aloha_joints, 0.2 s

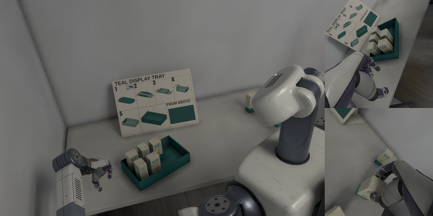R joints 76 107 -82 115 77 -48 23, 417 -528 149, 1 0 -100, 99 -14 1, 33, tips 15 21 124, 24 68 125, 6 69 125, -10 40 63, -21 39 57. L joints 73 66 -66 90 108 -70 -43, 557 332 172, 0 0 -100, -47 88 0, 30, tips 15 -15 125, 15 -78 125, 6 -44 74, -10 -40 66, -22 -39 60. Torso joints 639. Base. Camera -223 536 987, 70 -45 -56, -60 -80 -11
[1.280, 1.158, -1.157, 1.566, 1.884, -1.225, -0.756, 0.32, 0.015, -0.015, 0.125, 0.015, -0.078, 0.125, 0.006, -0.044, 0.074, -0.010, -0.040, 0.066, -0.022, -0.039, 0.060, 1.325, 1.866, -1.435, 2.015, 1.351, -0.834, 0.402, 0.34, 0.015, 0.021, 0.124, 0.024, 0.068, 0.125, 0.006, 0.069, 0.125, -0.010, 0.040, 0.063, -0.021, 0.039, 0.057, 0.639, 0.000, 0.000, 0.000]

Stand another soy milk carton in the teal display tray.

[1.280, 1.157, -1.157, 1.566, 1.883, -1.225, -0.755, 0.32, 0.014, -0.016, 0.125, 0.015, -0.078, 0.125, 0.006, -0.044, 0.074, -0.010, -0.040, 0.066, -0.021, -0.039, 0.060, 1.335, 1.870, -1.391, 2.015, 1.387, -0.884, 0.381, 0.19, 0.017, 0.042, 0.119, 0.023, 0.058, 0.122, 0.006, 0.058, 0.121, -0.010, 0.040, 0.061, -0.020, 0.039, 0.054, 0.639, 0.000, 0.000, 0.000]
